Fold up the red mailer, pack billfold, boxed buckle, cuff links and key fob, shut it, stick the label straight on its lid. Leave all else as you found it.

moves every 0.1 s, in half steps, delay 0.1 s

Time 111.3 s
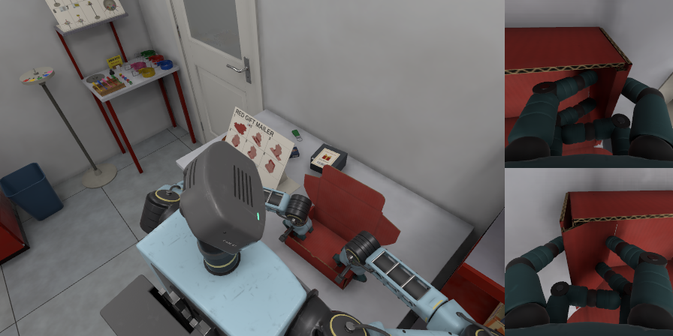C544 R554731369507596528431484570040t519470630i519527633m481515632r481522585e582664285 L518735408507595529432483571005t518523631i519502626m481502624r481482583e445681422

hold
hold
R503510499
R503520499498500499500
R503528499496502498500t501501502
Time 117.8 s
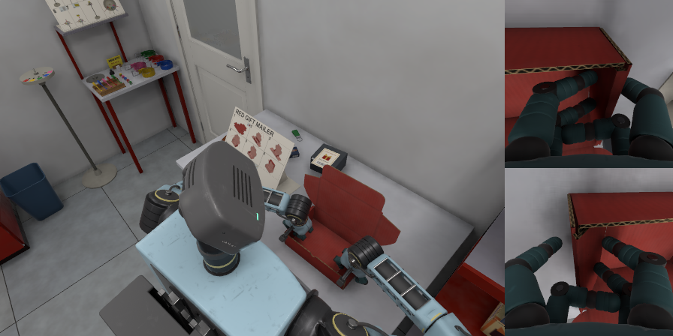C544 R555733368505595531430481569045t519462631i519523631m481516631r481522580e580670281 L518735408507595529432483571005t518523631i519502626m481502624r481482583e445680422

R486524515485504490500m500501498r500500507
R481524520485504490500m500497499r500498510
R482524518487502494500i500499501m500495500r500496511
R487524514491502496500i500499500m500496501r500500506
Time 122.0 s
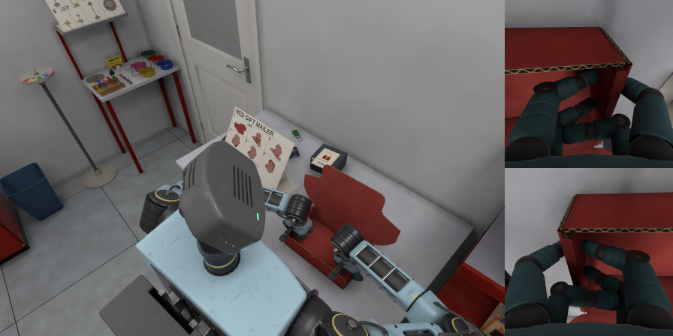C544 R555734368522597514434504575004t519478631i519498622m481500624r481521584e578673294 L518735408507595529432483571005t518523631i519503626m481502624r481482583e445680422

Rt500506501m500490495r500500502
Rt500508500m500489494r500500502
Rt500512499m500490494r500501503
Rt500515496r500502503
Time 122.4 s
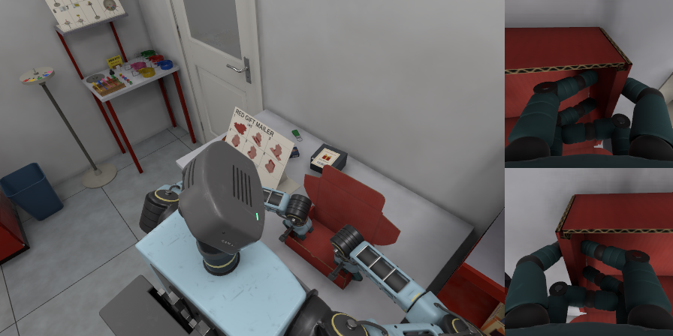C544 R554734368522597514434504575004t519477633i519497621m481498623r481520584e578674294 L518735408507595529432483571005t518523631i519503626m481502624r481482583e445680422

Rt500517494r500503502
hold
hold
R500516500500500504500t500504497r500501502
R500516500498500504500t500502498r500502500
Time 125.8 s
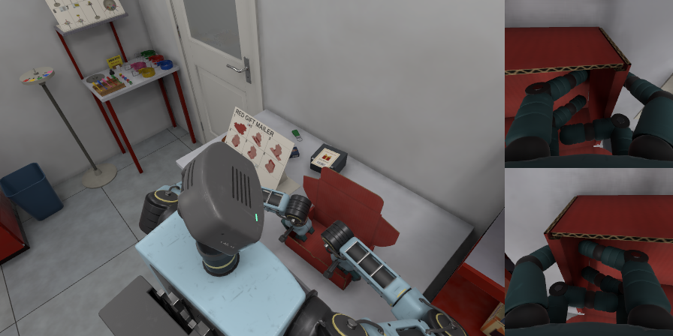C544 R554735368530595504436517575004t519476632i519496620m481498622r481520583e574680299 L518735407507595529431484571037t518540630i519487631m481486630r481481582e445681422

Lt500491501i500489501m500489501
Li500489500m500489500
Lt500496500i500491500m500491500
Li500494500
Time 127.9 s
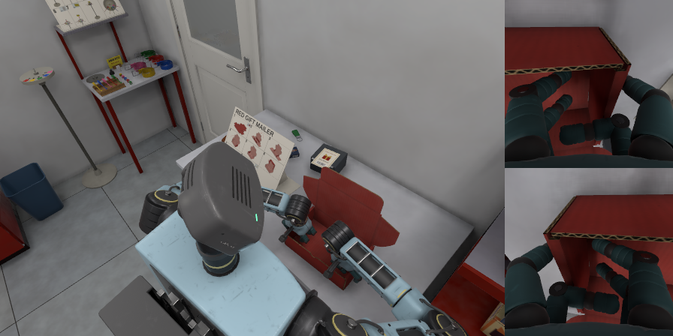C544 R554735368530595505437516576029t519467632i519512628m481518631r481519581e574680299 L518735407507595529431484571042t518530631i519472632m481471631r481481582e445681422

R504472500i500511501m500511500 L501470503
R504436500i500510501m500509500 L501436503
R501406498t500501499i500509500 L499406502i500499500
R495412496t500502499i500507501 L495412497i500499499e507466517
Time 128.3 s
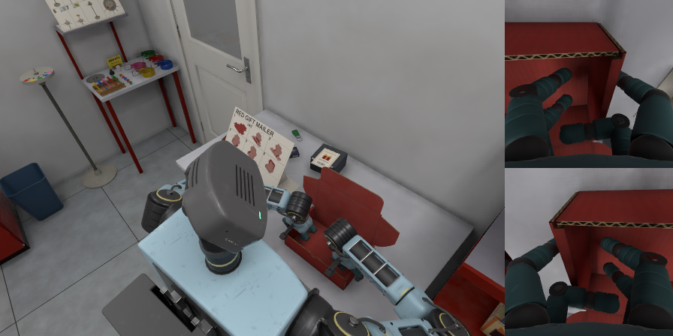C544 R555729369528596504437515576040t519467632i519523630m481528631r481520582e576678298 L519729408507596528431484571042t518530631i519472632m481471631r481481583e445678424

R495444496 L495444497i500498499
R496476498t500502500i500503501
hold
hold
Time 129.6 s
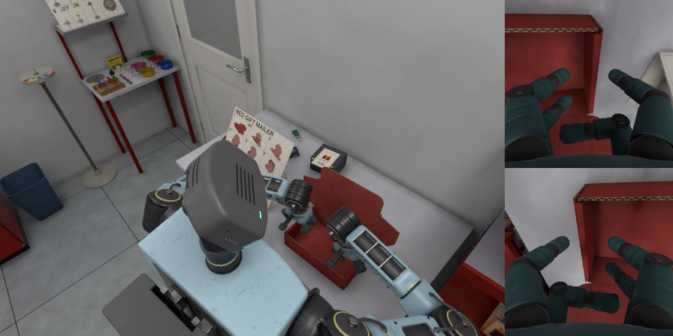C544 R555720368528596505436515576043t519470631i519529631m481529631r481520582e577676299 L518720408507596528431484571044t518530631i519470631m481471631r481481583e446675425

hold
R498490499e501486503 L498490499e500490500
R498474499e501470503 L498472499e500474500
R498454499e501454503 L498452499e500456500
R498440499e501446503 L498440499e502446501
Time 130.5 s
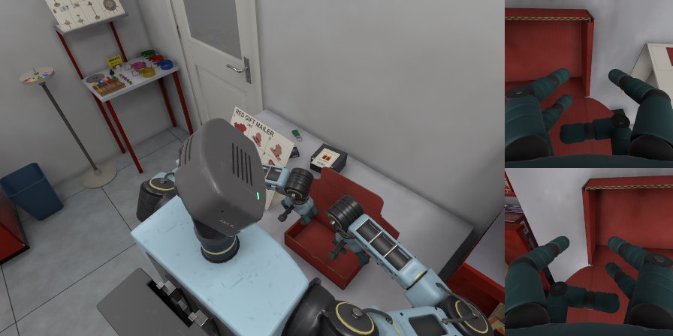C544 R555707368528596505436515576043t519470631i519529631m481529631r481520582e577663300 L518707408507596528431485571044t518530631i519470631m481471631r481481583e446663425

hold
hold
hold
hold
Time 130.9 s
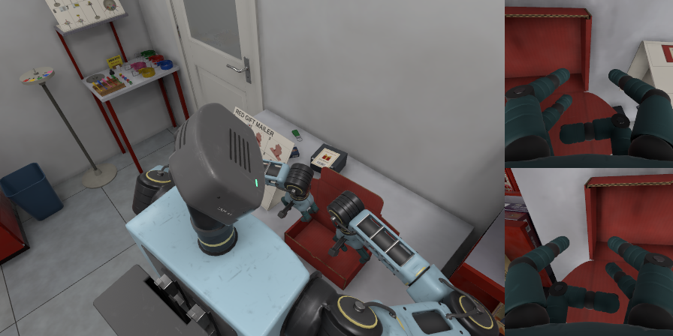C544 R555704368528596504437515576043t519470631i519529631m481529631r481520582e577659299 L518704408507596527431485571044t518530631i519470631m481471631r481481583e446659425

Rt499502500i500499501m500499500r500477538 L473498533498516504500t500508500i500491500m500491500r500525538
Rr500461548 L444500569496530507500t500520500i500479500m500479500r500563548
Ri500499500r500461541 L421500597497542512500t501530500i500469500m500468500r500574543
Rm500499500r500468519 L412500604496546513500t501525500i500472500m500473500r500568518
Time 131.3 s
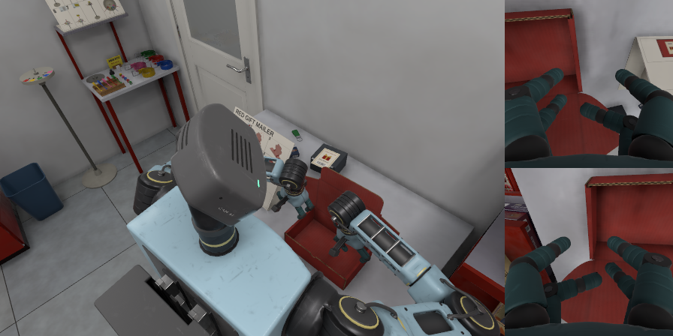C544 R555704368528596505436515576041t518472631i519529631m481529631r481492624e577659299 L512705417507597525442483580080t518549632i519453632m481453632r481525630e436656429

Rr500480507 L408498602496546513500t500515500i500481499m500481499
Rr500488503 L403498595497544512500t500508499r500520497
L396498585497540510500
L388498574497536510500
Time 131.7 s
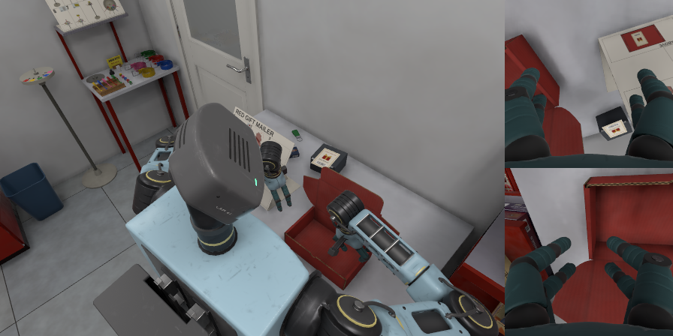C544 R554704368528596504436515576040t518472631i519528631m481528631r481473631e577659299 L496705433507598521466482592112t519565631i519434631m481435631r481565632e416649431

L382500565497532510500
L377500556498528508500
L374500548499526506500
L373498542499524506500
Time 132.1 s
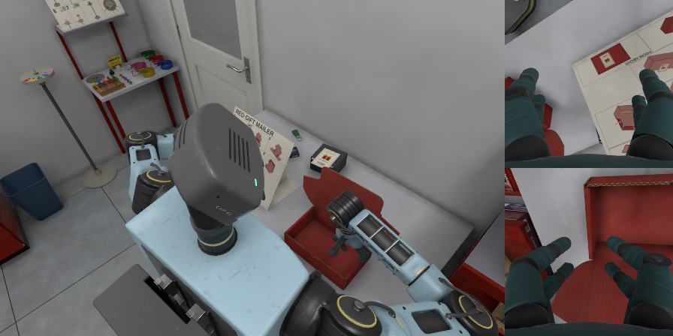C544 R554704368528596504436515576040t518472631i519528631m481528631r481472631e577659299 L476705444506598519484483597112t519566631i519434631m481434631r481566631e397641426

L371498542499522506500
L372498540497522505500
L372500540497522505500
L372500540497522505500
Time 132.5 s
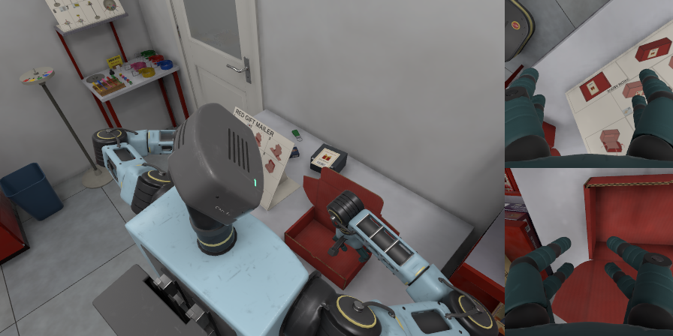C544 R554704368528596504436515576040t518472631i519528631m481528631r481472631e577659299 L454705451506598516497484599112t519566631i519434631m481434631r481566631e382630417

L371498537499522506500
L371498533499524506500e456452443
L367498522497526505500e457456437
L366498510497528505500
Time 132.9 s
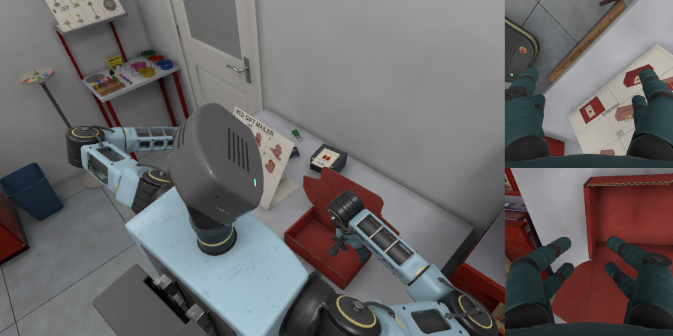C544 R554704368528596504436515576040t518472631i519528631m481528631r481472631e577659299 L432705457505599515512485598112t519566631i519434631m481434631r481566631e373620406

L366498492497528505500
L368498478496530507500
L371498464496532507500
L374498452496532507500
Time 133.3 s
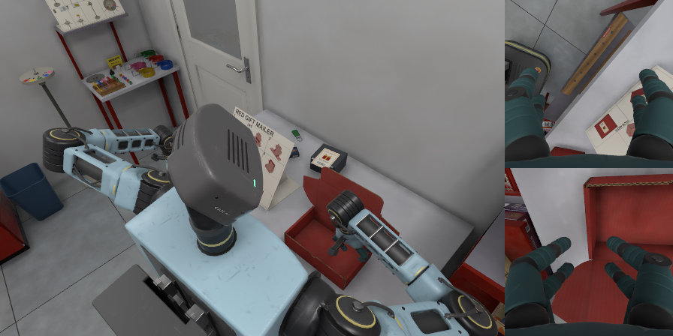C544 R554704368528596504436515576040t518472631i519528631m481528631r481472631e577659299 L410705455504599512529488595112t519566631i519434631m481434631r481566631e368612395

L378498445497532505500e481462424
L378498440496534505500e485470426
L377500442496534505500e488478429
L375500446496536505500e489488435
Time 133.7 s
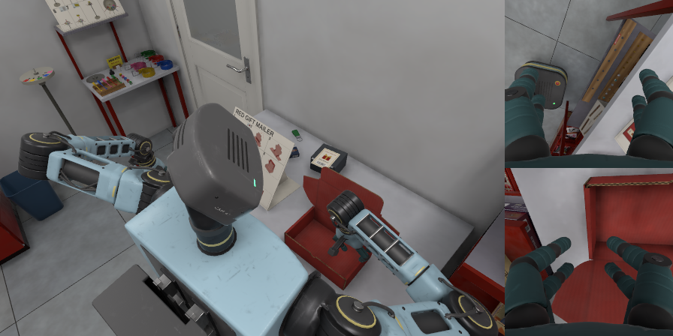C544 R554704368528596504437515576040t518472631i519528631m481528631r481472631e577659299 L389705446504600509547490588112t519566631i519434631m481434631r481566631e365606382

L373500454496538505500e490496442
L372498462495540506500e491506451
L368500469495540506500
L367498475495542506500
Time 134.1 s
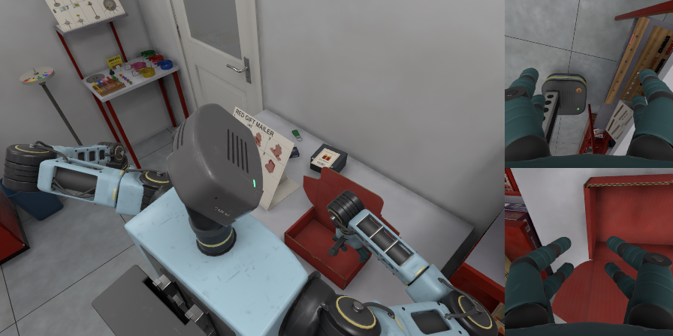C544 R554704368528596504436515576040t518472631i519528631m481528631r481472631e577659299 L368705439503600506566494575112t519566631i519434631m481434631r481566631e364607373

L366498483494544504500
L365498490494546504500
L365500494494546504500
L373500496496544505500
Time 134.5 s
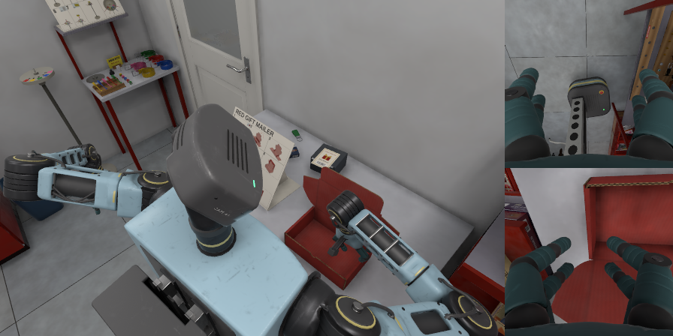C544 R554704368528596504436515576040t518472631i519528631m481528631r481472631e577659299 L345705437503600501583497556112t519566631i519434631m481434631r481566631e362612372

L411498496497530505500
hold
R502500496 L486496497500506504500
hold
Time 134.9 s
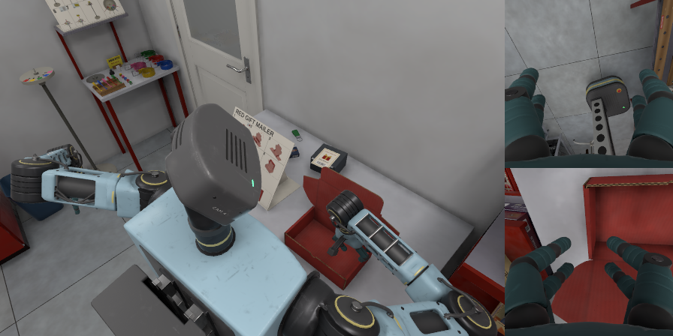C544 R554704368528596504436515576040t518472631i519528631m481528631r481472631e577659299 L333705437501600500589499545112t519566631i519434631m481434631r481566631e362616375

L501498498
L501500498500500500500
hold
hold
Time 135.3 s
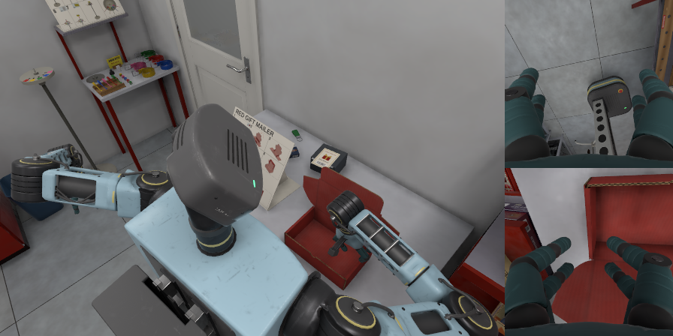C544 R554704368528596504437515576040t518472631i519528631m481528631r481472631e577659299 L333706437501600500590499544112t519566631i519434631m481434631r481566631e362616375

L501498498
hold
R504498495 L503496499
hold
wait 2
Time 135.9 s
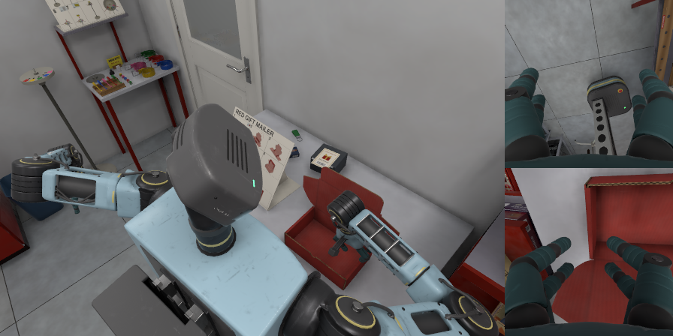C544 R555704368528596504436515576040t518472631i519528631m481528631r481472631e577659299 L334705437501600500590499544112t519566631i519434631m481434631r481566631e362615375

hold
B500501498
B498505492
B497511482
B495517472
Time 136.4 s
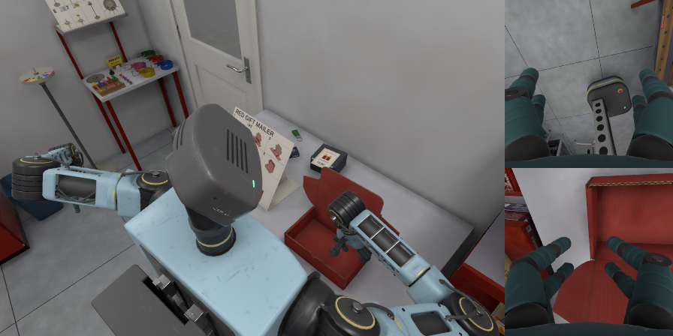C544 R555704367528596504438515577040t518472631i519528631m481528631r481472631e574659297 L335705439501600500590500543112t519566631i519434631m481434631r481566631e361616378

B494522463
B492528454
B491533446
B490537439
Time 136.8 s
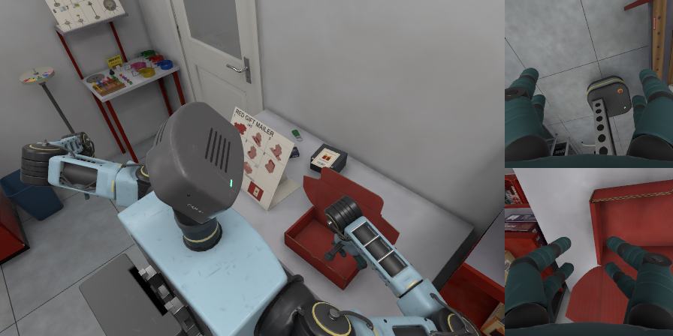C544 R551704360528596501447515583040t518472631i519528631m481528631r481472631e561659288 L340705458501600500595499532112t519566631i519434631m481434631r481566631e360615396

R498500499 B489541433
B489544427
B488547422
B488549418
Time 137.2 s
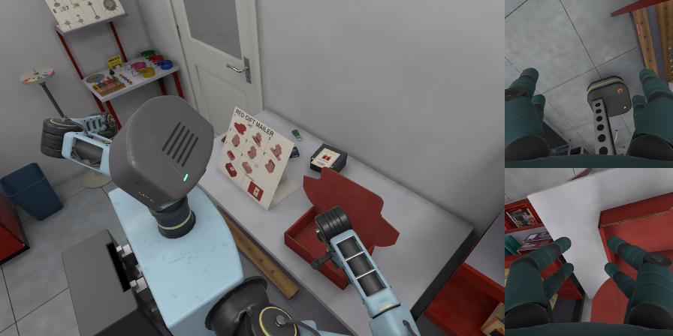C544 R542704350528596495465515592040t518472631i519528631m481528631r481472631e538659277 L356705488501600500599499513112t519566631i519434631m481434631r481566631e363615424

L501498498 B488551416
B488552415
B487552416
B487551417
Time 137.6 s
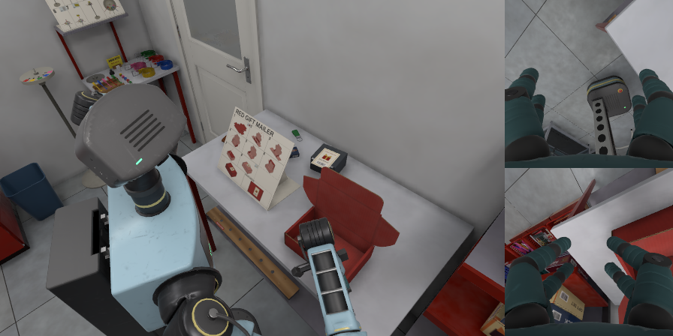C544 R530704341526596489488515598040t518472631i519528631m481528631r481472631e507659271 L382705519501600499599499488112t519566631i519434631m481434631r481566631e374615456

B488549419
B489547422
B489545426
B489541432
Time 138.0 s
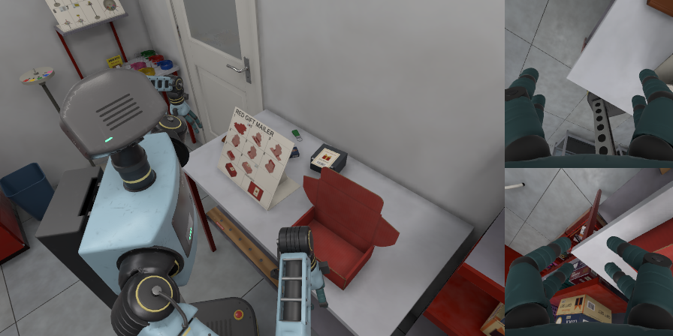C544 R516704335523596483511515598040t518472631i519528631m481528631r481472631e479659272 L413705543500600499594499466112t519566631i519434631m481434631r481566631e390615482

B490537439
B491533446
B492528454
B494522462
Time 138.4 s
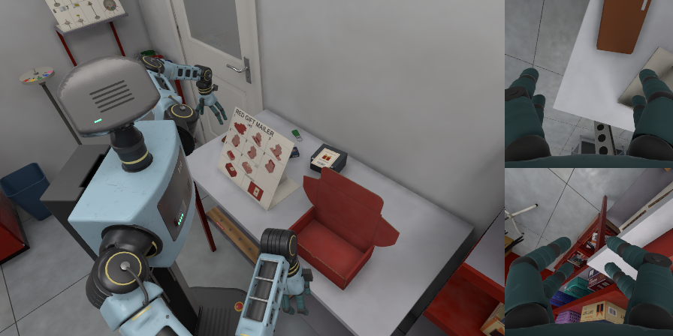C544 R506704333519596479528515595040t518472631i519528631m481528631r481472631e459659276 L440705555500600499587499450112t519566631i519434631m481434631r481566631e405615498

B495517472
B497511482
B498505491
hold
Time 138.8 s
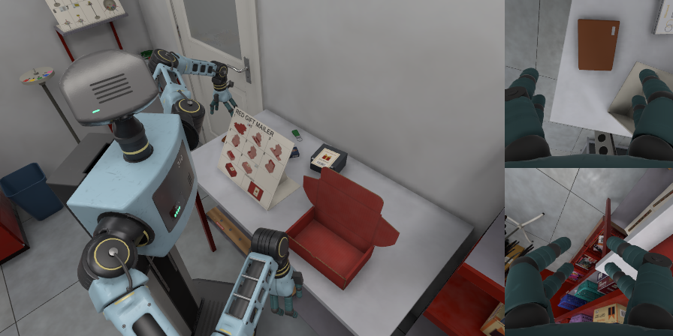C544 R501704332518596478535515593040t518472631i519528631m481528631r481472631e452659279 L452705559500600499583499444112t519566631i519434631m481434631r481566631e412615503

hold
hold
hold
hold
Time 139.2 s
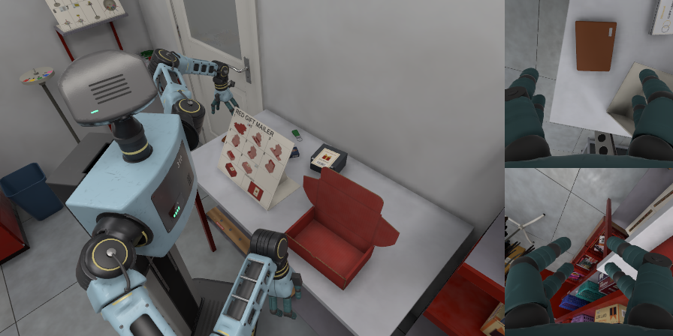C544 R501704332518596478535515593040t518472631i519528631m481528631r481472631e452659279 L452705558500600499583499444112t519566631i519434631m481434631r481566631e412615503

L504528502t500498501i500503501m500503501r500497501
L510556503500502500500t500491503i500513504m500513504r500488504
L514580503t500495501i500506502m500507502r500494502
L518586504t500490503i500516504m500516504r500484504
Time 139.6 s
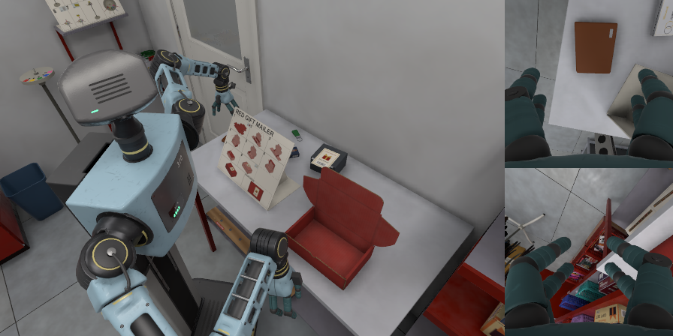C544 R501704332518596478535515593040t518472631i519528631m481528631r481472631e452659279 L453711559500600499582499443105t519561633i519440633m481440633r481560633e415619505

L518588504503502499500t500504498i500494498m500495498r500505498
L516586503t500498500i500504500m500504500r500496500
L514582503503504499500t500506497i500491496m500490496r500509496
L510576503
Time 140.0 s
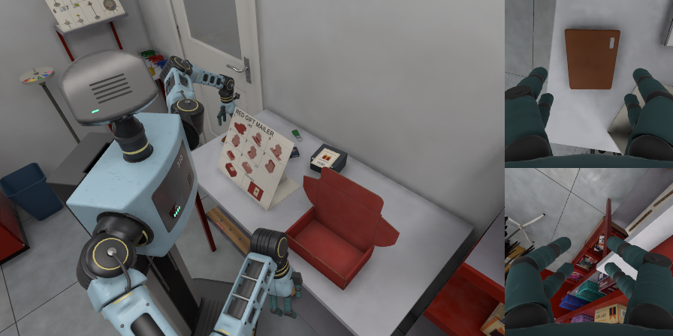C544 R501704332518596478535515593040t518472631i519528631m481528631r481472631e452659279 L456726560500600499582499443100t519559633i519443634m481444634r481557634e423627508

L506566501502502501500t500504499m500493498e535550506
L504556502
L502546501e517540497
L499538502e490560488
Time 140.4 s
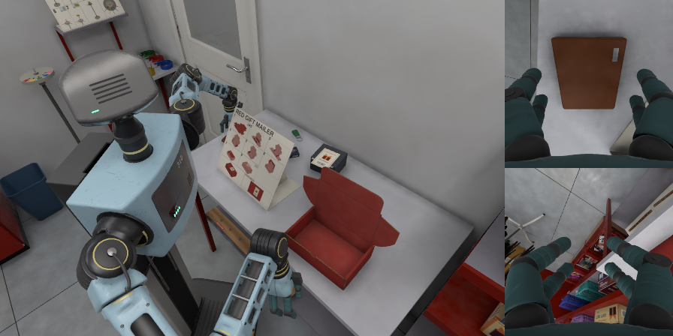C544 R501704332518596478535515593040t518472631i519528631m481528631r481472631e452659279 L458737560500600499581499442110t519563631i519437631m481437631r481563631e428635509

L498528499e478558485
Le481542489
L497506496
hold
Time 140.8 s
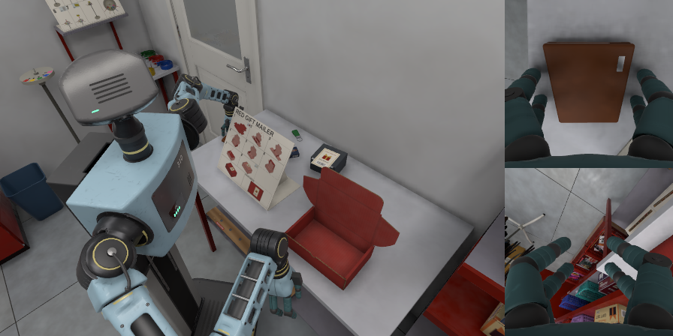C544 R501704332518596478535515593040t518472631i519528631m481528631r481472631e452659279 L458742560500600499581500442111t519563631i519437631m481437631r481563631e425643507

hold
hold
Lt500496500i500506500m500505500r500494500
hold
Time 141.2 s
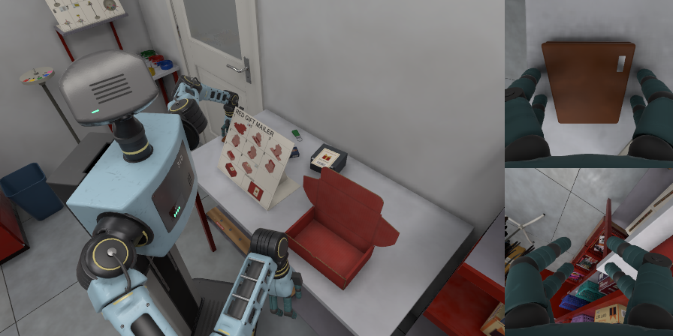C544 R501704332518596478535515593040t518472631i519528631m481528631r481472631e452659279 L458742560500600500581500442109t519562631i519438631m481438631r481562631e425643507

Lt500496500
Lt500496500i500505500m500504500r500495500
Lt500496500i500505500m500504500r500495500
Lt500496500i500505500m500504500r500495500
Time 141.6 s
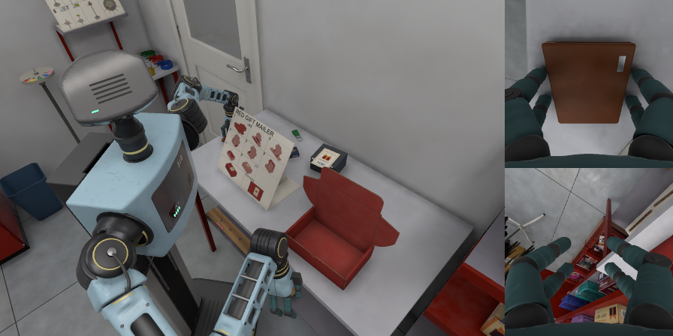C544 R501704332518596478535515593040t518472631i519528631m481528631r481472631e452659279 L458742560500600500581500442096t519557632i519445631m481443631r481555631e425643507

Lt500496500i500505500m500504500r500495500
Lt500496499i500505500m500504499r500495500
Lt500496499i500505500m500504499r500495500
Lt500496500i500501500m500504500r500499500
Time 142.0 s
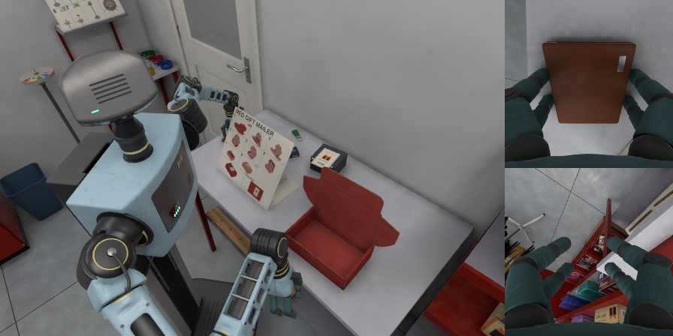C544 R501704332518596478535515593040t518472631i519528631m481528631r481472631e452659279 L458742560500600500581500442086t519551631i519449631m481448631r481551631e425643507

Lt500494500m500505500
Lt500494501i500509501m500508501r500491501
Lt500486500i500524500m500522500r500477500
Lt500478499i500537496m500536497r500464496
Lt500475499i500540495m500539496r500462495
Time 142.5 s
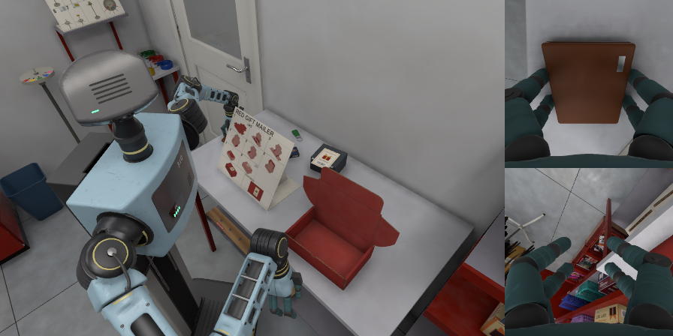C544 R501704332518596478535515593040t518472631i519528631m481528631r481472631e452659279 L458742560500600500581500442082t519548631i519451631m481451631r481548631e425643507

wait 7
L496488498
L496470498
L496452498
L498442499
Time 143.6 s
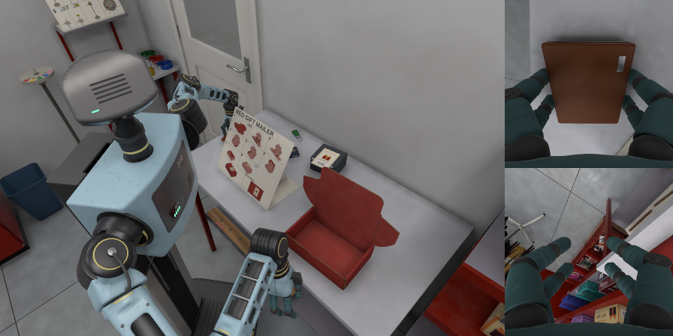C544 R501704332518596478535515593040t518472631i519528631m481528631r481472631e452659279 L458739560500600500581500442082t519548631i519451631m481451631r481548631e424640507

L499438497
L499438497500500500500
L498448499
L496468498
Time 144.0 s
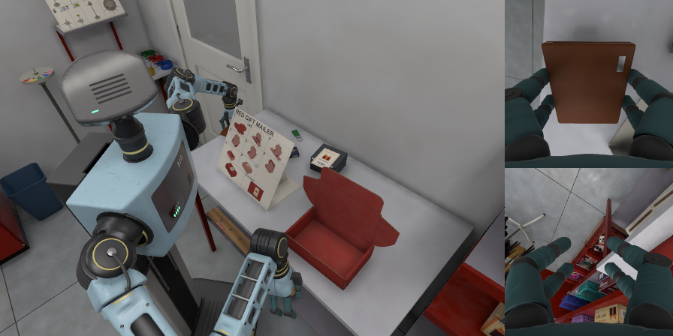C544 R501704332518596478535515593040t518472631i519528631m481528631r481472631e452659279 L458729560500600500581500442082t519548631i519451631m481451631r481548631e420633507

hold
hold
L498498499
hold
L498490499
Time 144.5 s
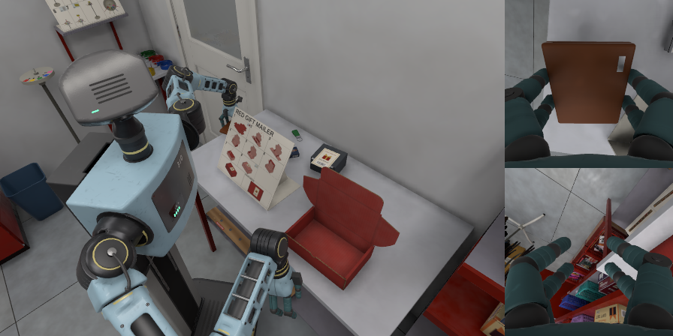C544 R501704332518596478535515593040t518472631i519528631m481528631r481472631e452659279 L458727560500600500581500442082t519548631i519451631m481451631r481548631e419633507

L497452496e478482494
L497408496e464464491
L496376498
L496362498
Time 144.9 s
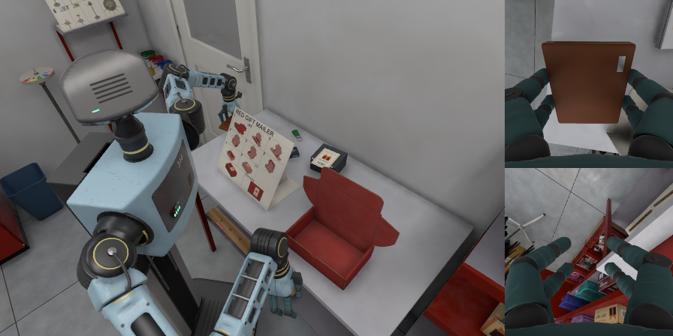C544 R501704332518596478535515593040t518472631i519528631m481528631r481472631e452659279 L458716560500600500581500442082t519548631i519451631m481451631r481548631e415628506

L498360499
L500360500
L500360500e484458488
L499360497
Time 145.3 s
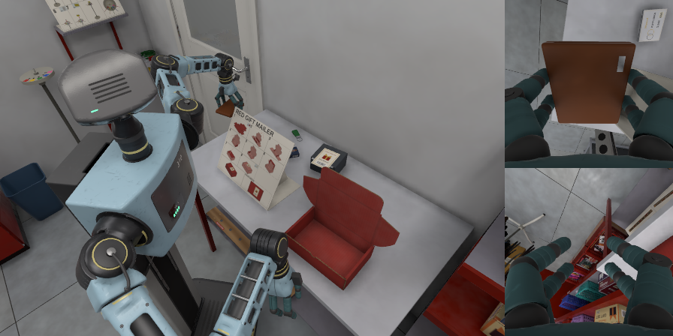C544 R501704332518596478535515593040t518472631i519528631m481528631r481472631e452659279 L458692561500600500581500442082t519548631i519451631m481451631r481548631e410618503

L498360495498502499500
L501360489498504499500
L510368471500516500500
L520378450499528502500e490464484
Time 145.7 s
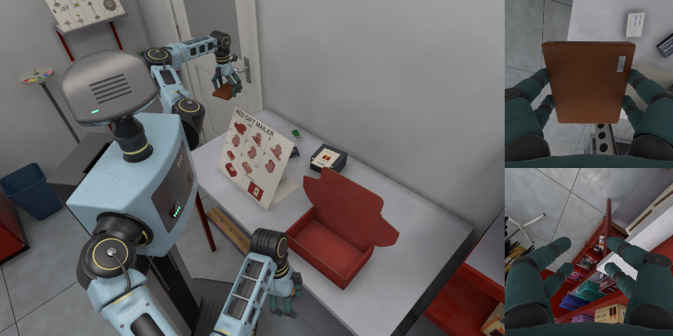C544 R501704332518596478535515593040t518472631i519528631m481528631r481472631e452659279 L458669559500600500580500439082t519548631i519451631m481451631r481548631e408611501

L534406421499546502500
L545432399497558501500
L551462382498568499500
L554480375498572499500
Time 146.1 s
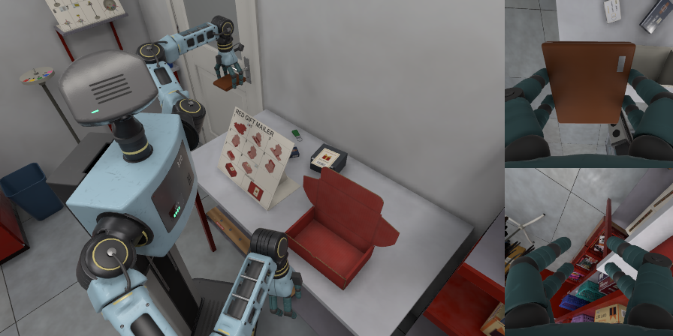C544 R501704332518596478535515593040t518472631i519528631m481528631r481472631e452659279 L465657545500600501558501419082t519548631i519451631m481451631r481548631e405607498

L556492372498574499500
L556496372497574501500
L556498372496576500500e508514511
L557498370496576500500
